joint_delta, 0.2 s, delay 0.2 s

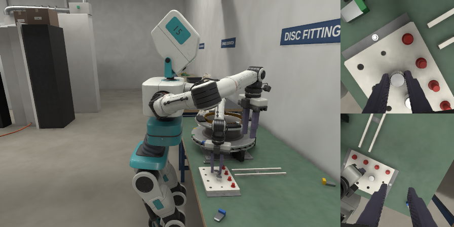R joints 120 52 -102 101 -70 98 24, 440 -261 313, -1 0 -100, 42 -91 0, 42. L joints 93 -15 -116 84 95 -64 -6, 328 -129 42, 0 0 -100, 97 -24 0, 31. Torso joints 341. Base. Camera 182 -1173 665, -9 96 -28, 100 9 -1

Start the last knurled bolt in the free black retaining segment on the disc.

R500500500501500500501500 L513506514510508488501482 B500500500
